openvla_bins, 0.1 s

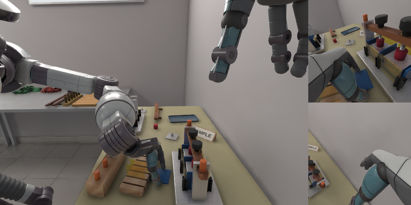R 153 -53 242, 2 95 32, 93 -14 35, 119, tips 21 -14 152, 30 130 154, 6 130 155. L 24 257 609, 35 91 23, -24 32 -92, 42, tips 22 -12 153, 22 -96 154, 9 -54 93. Base. Camera 461, -2 -95 -32

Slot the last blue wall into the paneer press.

128 128 128 128 128 128 255 128 128 128 128 128 128 128 128 128 128 128 128 128 128 128 76 128 127 128 128 129 128 128 128 128 128 128 128
